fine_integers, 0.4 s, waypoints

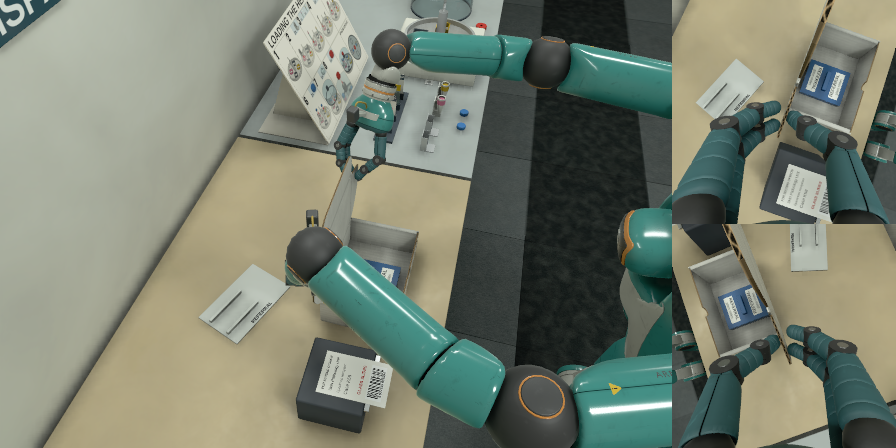R 650 -132 182, 14 47 -87, 95 -30 -1, 6, tips 0 -12 146, 12 11 147, -12 11 147. L 645 128 180, 17 -48 -86, -95 -32 -1, 5, tips 0 11 146, 12 -11 147, -12 -11 147. Base. Camera 458 647 925, 19 -64 -75, -96 -28 0
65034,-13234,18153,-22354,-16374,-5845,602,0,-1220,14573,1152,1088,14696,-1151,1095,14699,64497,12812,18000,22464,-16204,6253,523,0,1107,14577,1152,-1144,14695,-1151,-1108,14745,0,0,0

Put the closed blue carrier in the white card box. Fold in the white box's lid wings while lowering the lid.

65046,-13255,18170,-22356,-16373,-5849,0,0,-565,14309,1151,493,14497,-1151,589,14462,64488,12799,18012,22463,-16205,6252,0,0,624,14414,1151,-610,14602,-1151,-503,14569,-2,0,0
